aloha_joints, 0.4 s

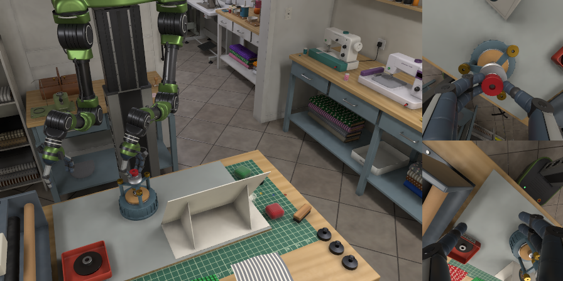R joints 25 0 122 -14 -85 -162, 441 -421 1071, -1 0 -100, -68 73 1, 90, tips 0 -54 146, 12 53 146, -12 53 147. L joints -38 20 92 13 -75 161, 512 -140 1053, 0 1 -100, 53 -85 -1, 29, tips 0 24 145, 12 -21 146, -12 -22 146. Torso joints 779. Base. Camera 1696 -336 1971, -76 35 -55, 42 91 0
[-0.655, 0.351, 1.610, 0.230, -1.307, 2.802, 0.23, 0.000, 0.024, 0.145, 0.012, -0.021, 0.146, -0.012, -0.022, 0.146, 0.440, -0.006, 2.136, -0.245, -1.479, -2.819, 0.71, 0.000, -0.054, 0.146, 0.012, 0.053, 0.146, -0.012, 0.053, 0.147, 0.779, 0.000, 0.000, 0.000]

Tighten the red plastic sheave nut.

[-0.576, 0.475, 1.420, 0.685, -1.694, 1.925, 0.10, 0.000, 0.013, 0.141, 0.012, -0.013, 0.143, -0.012, -0.013, 0.144, 0.441, -0.006, 2.137, -0.244, -1.479, -2.820, 0.71, 0.000, -0.054, 0.146, 0.012, 0.052, 0.146, -0.012, 0.053, 0.147, 0.779, 0.000, 0.000, 0.000]
